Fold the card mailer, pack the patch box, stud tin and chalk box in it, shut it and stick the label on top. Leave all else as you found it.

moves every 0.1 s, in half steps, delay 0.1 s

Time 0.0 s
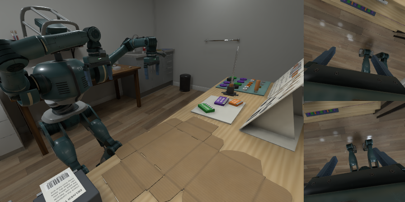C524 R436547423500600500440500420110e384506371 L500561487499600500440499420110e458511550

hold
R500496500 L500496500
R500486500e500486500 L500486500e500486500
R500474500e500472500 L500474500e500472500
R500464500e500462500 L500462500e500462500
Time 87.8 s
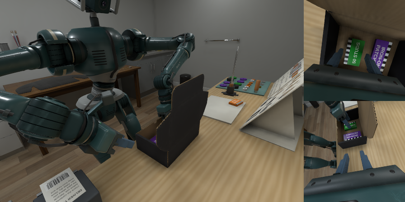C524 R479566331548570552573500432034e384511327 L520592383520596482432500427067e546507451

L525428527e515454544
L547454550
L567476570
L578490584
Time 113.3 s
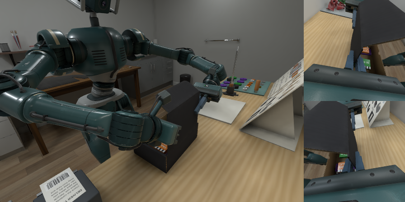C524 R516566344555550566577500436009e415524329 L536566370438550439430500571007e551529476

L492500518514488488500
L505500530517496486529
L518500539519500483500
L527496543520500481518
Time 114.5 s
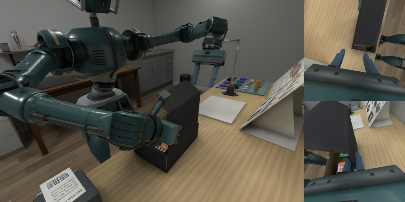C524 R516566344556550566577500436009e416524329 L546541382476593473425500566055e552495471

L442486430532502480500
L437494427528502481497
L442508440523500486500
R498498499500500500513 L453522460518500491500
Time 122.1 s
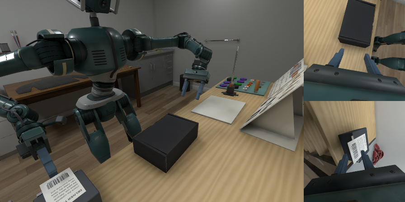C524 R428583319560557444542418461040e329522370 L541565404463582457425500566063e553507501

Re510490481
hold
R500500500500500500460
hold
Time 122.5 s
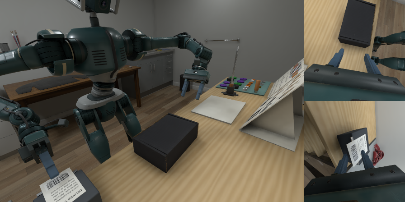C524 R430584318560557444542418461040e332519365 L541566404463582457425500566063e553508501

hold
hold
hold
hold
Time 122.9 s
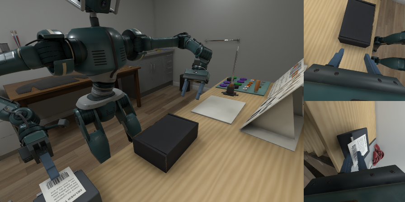C524 R429584318559557444542418461014e332519365 L541566404463582457425500566063e553508501

hold
hold
R500516502505500503500
hold
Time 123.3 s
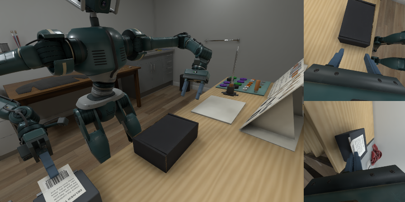C524 R430582318560555442540416463001e331520366 L541566404463582457425500566063e553507501

R499518502
hold
hold
hold
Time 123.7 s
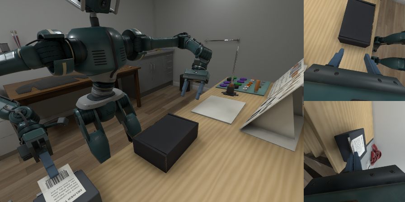C524 R430582317561554442540416463001e331520366 L541566404463582457425500566063e553508501

hold
hold
R500500502
R502482501e502464483
R504462501e501456485
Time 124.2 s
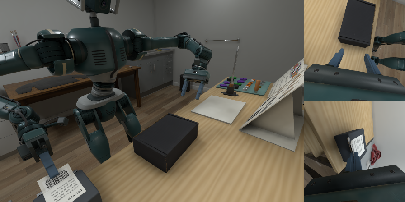C524 R430581317560555443540417462000e331520366 L541566404463582457425500566063e553508501

R506452499e498460492
R505444497
R509438496
R520440497
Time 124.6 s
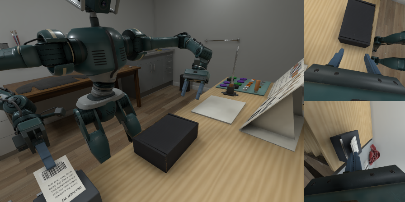C524 R431571317560557444542418461000e331512365 L541565404463582457425500566063e553507501

R536450497
R563468497500498500500
R586482498
R602492498500498500500
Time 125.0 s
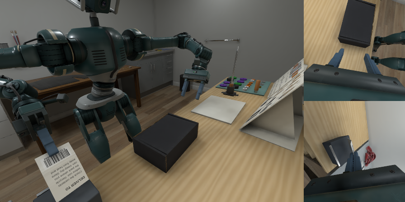C524 R439561316560558444542418461000e335510358 L541565404463582457425500566063e553507501

R607496501
R610500502500498498500
R606500505
R599498517500498500500
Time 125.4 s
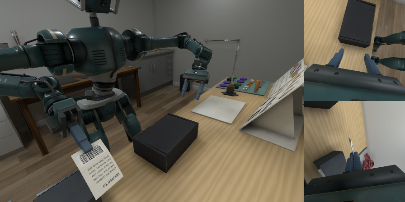C524 R462560316561557445543418461000e356510338 L541566404463582457425500566063e553507501

R590498532e606496455
R580500550e607494466
R570502567
R561502582
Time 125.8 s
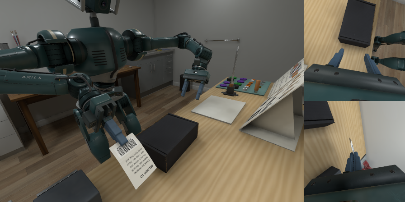C524 R482560322561557446543418462000e380509327 L541566404463582457425500566063e553508501

R555502591
R552502596
R552502596e618512510
R554502596e623508521
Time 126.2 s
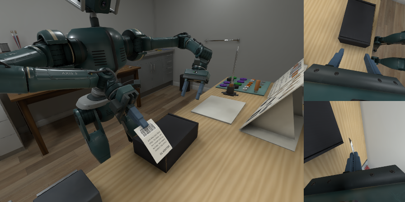C524 R494560341561557445543418462000e404512326 L541566404463582457425500566063e553508501

R554504594
R554504596500498500500e615508542
R551502590e607504550
R530500556e564502534
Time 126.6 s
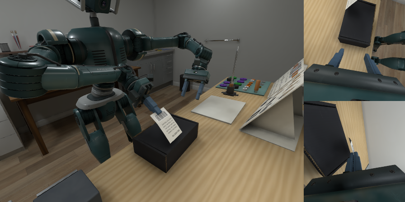C524 R506561362561558446543418462000e430514332 L541566404463582457425500566063e553508501

hold
hold
R500500498
R500502500
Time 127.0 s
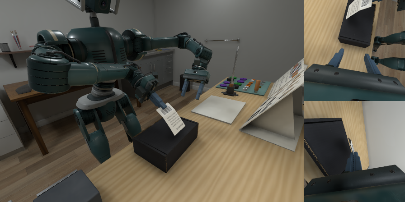C524 R510561369561557446543418462000e438515337 L541566404463582457425500566063e553508501

R500514500
R496530501
R493536504
R490536509
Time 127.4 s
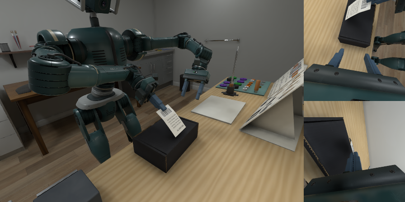C524 R510564369562557446543418462000e438517337 L541566404463582457425500566063e553508501

R486534512
R484536512
R486534512
R488534511
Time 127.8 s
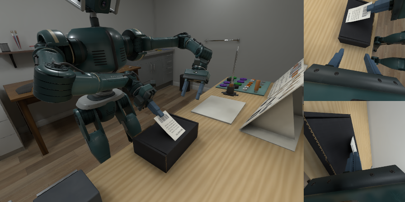C524 R507571371561557446543418462000e438522338 L541566404463582457425500566063e553508501

R490534511e506516509
R492534508
R495520505
R498506500500502500515
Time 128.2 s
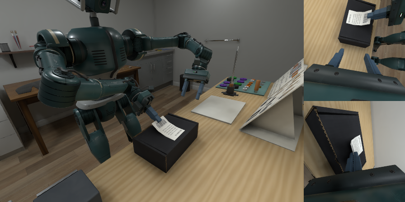C524 R505579374562557446543418462000e439526339 L541565404463582457425500566063e553507501

R498500500
hold
R500500500
hold
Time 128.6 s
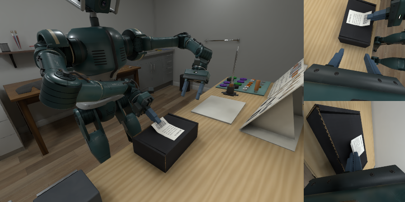C524 R504580374561557445543418462003e439527340 L541566404463582457425500566063e553507501

hold
hold
hold
R487496514
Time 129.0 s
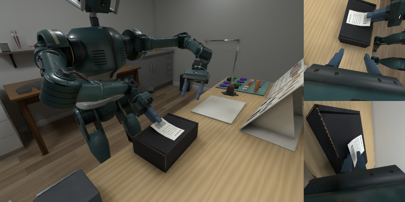C524 R505580374561557445543418462015e439527340 L541566404463582457425500566063e553507501

R477490522503500503500
R482478519512500514500
R495466503520500524532
R512470489529500534500
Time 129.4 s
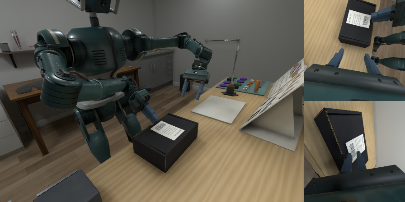C524 R501577377559562447546421459015e440526340 L541566404463582457425500566063e553507501

R523484478535500541500
R536502471540500546500
R541512465542500547500
R542516463543500549500
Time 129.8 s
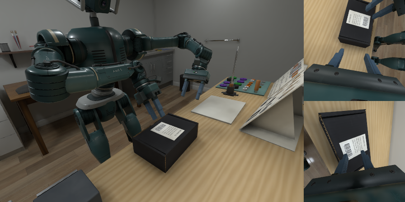C524 R506574373537587466565450443044e436520336 L541566404463582457425500566063e553507501

R541518465542500545500
R533524475533500535500
R520532483522500523500e528512522
R508542492511500512500e514514513
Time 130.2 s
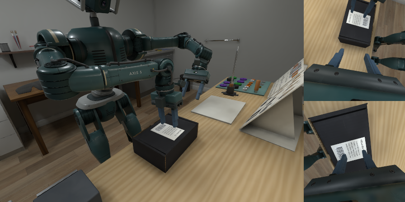C524 R515578366506600494574491434047e442520340 L541566404463582457425500566063e553507501

R503544495
R500530498
R500510500
R498496500
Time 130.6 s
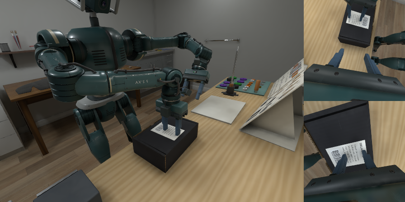C524 R516584364502600499575498433047e444523342 L541565404463582457425500566063e553507501

R495484503
R484482512
R476492520
R483514514
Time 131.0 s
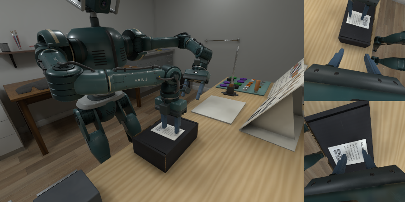C524 R514582366501600499575498433047e444522341 L541566404462582457425500566063e553508501

R493528506
R498522500
R500508500
R498496500
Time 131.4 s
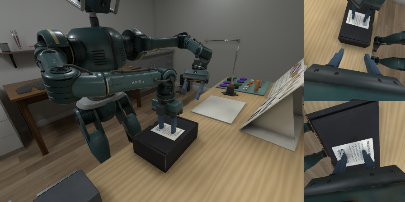C524 R512585367502600499575498433047e442524341 L541565404463582457425500566063e553507501

R495482505
R487480514
R478492520
R482516513
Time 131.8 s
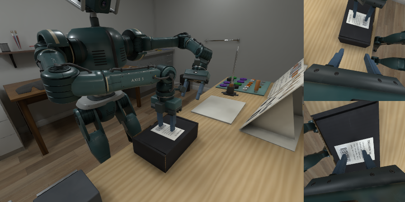C524 R511582369501600499575498433047e442523340 L541566404463582457425500566063e553508501

R493528504
R500520500
R500506502
R498482500e499486496
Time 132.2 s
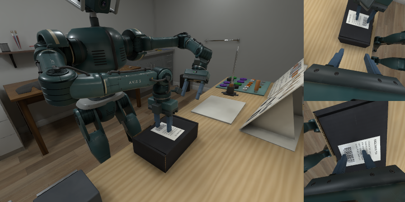C524 R508585371502600499574498433047e440524340 L541565404463582457425500566063e553507501

R495456497502498500503e496472491
R483442481505498497500
R466450463509500494500
R451462444512500491500
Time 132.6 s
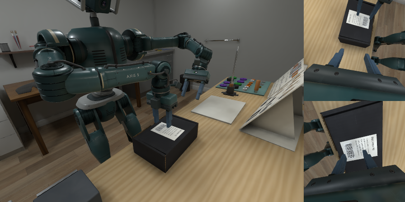C524 R507577369503600500575498434050e438520337 L541566404462582457425500566063e553507501

R443468434514500490500
R437470429516500488500
R437472429516500488500
R438472431516500488500
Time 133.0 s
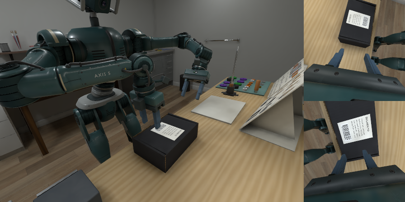C524 R495570356511599510575499434050e418519329 L541566404462582457425500566063e553507501

R440470430516500488500e403490489
R439470428516500488500e410486495
R443472434516500490500
R463482460511500493500
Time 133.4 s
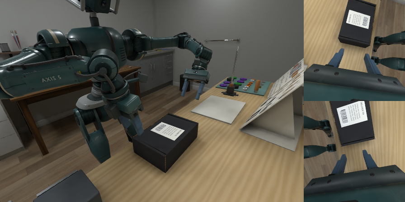C524 R482563341520596521575499433050e397517326 L541566404462582457425500566063e553508501

hold
R500500500
hold
hold
